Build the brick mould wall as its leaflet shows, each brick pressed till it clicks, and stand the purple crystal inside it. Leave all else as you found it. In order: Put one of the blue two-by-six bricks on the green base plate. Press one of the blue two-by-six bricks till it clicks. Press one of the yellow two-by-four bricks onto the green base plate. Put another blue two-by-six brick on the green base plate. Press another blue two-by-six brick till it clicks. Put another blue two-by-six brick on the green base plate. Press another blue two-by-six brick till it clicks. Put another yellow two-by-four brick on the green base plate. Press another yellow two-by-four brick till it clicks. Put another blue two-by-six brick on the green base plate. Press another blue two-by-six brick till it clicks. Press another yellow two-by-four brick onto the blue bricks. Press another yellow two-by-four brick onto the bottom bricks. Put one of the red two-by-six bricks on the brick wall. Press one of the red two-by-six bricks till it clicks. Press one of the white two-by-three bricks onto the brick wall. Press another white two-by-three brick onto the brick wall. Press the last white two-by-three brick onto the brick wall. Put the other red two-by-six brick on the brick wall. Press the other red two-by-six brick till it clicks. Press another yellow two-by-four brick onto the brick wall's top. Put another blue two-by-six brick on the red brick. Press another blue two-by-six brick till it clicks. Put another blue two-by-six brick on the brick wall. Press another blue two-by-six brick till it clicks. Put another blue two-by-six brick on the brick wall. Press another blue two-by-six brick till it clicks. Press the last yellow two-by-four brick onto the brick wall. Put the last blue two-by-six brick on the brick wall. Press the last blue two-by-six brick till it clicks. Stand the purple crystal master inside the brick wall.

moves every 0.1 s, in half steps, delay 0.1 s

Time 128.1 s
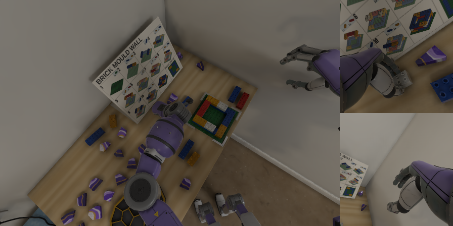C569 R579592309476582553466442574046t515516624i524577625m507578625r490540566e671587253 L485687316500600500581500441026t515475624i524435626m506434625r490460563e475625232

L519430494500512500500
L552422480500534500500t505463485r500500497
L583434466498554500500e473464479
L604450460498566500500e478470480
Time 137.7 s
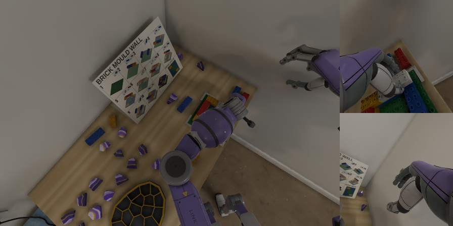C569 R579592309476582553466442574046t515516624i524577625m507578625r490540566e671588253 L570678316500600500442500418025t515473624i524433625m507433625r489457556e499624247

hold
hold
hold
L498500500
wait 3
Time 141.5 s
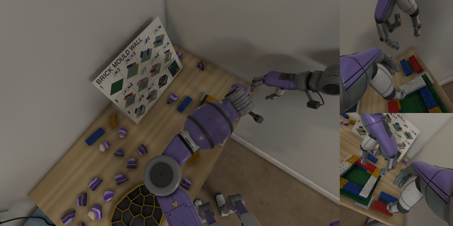C569 R590651322497600502421496561049t515515624i524578625m507579625r490540566e667606261 L559647312501600504451504413047t515484624i524423625m507422625r490459564e485606241

R502610538498496496500e472542521 L401416463507476495500r500500501
R504600534e470540522 L393424460510472497500
R501574528 L390436458510470497500
R502558518502500498500 L388446457508470497500
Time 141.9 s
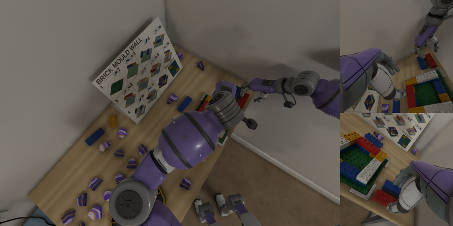C569 R590674330499600499419500559049t515515624i524578625m507579625r490540566e662614265 L537629304503599512469512406047t515484624i524423625m506422625r490460566e469600226

R501532510 L382456455510470497500
L378462454512468499500
L380474453510468499500
L390488456508470499500
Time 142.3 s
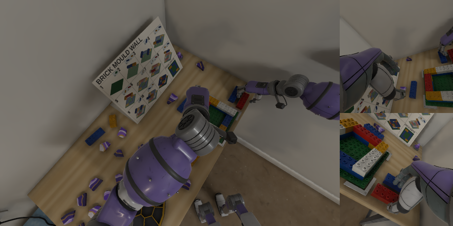C569 R591680332500600500419500558049t515515624i524578625m507579625r490540566e660616266 L515620296502598519488520403047t515484624i524423625m506422625r490460566e459600212

L407508464508476501500e469512421
L435524475506482501500
L462518486
hold
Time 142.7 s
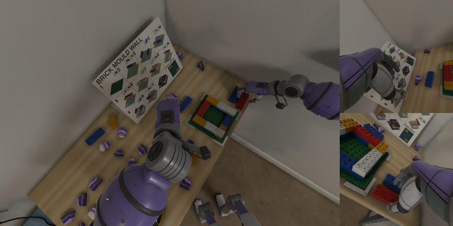C569 R591680332500600500419500559049t515515624i524578625m507579625r490540566e660616266 L496621288499597526506526404047t515484624i524423625m506422625r490460566e452603196

hold
hold
R502516498500496500500t500503500i500497500m500498500 L500502500
R502530498500494500500t500505500i500495500m500495500
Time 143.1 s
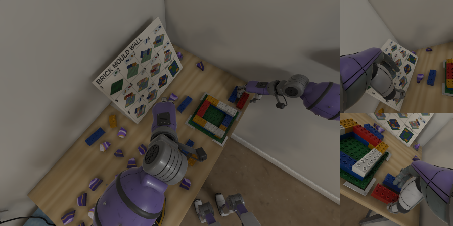C569 R591680332500600500419500558048t515515624i524578625m507578625r490540566e660617266 L494622288498597526507526404047t515484624i524423625m506422625r490460566e452603195

R502534500t500505500i500495500
R502526500t500504500i500495500m500495500
R500516500t500504500i500495500m500495500
R502514498498500500500t500504500i500495500
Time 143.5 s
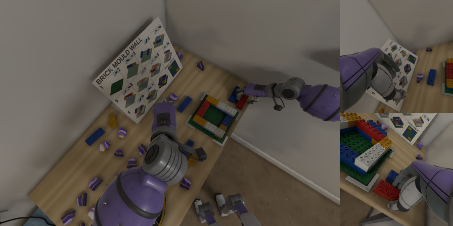C569 R591685332499600501417499556037t515520624i524572626m507573625r490540566e660619266 L494622288498597526507526404047t515484624i524423625m506422625r490460566e452603195

Rt500504500i500495500m500496500 L500500502
Rt500504500i500495500m500496500
Rt500499500i500499500
Rt500499500m500496501
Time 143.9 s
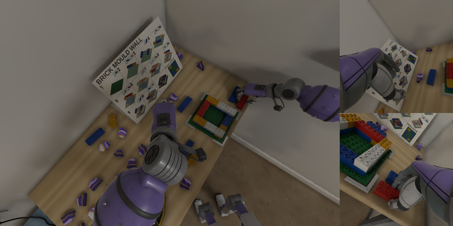C569 R591685332498600501417498556030t515524625i524567626m506569625r490540566e660620266 L494622288498597526507526404047t515484624i524423625m506422625r490460566e452604195

Rt500502499i500497499m500501500
R500500500t501517496i499491498m500495498r500500499
Rt503530491i498485496m499489495r500500497
Rt504537486i497481493m499484493
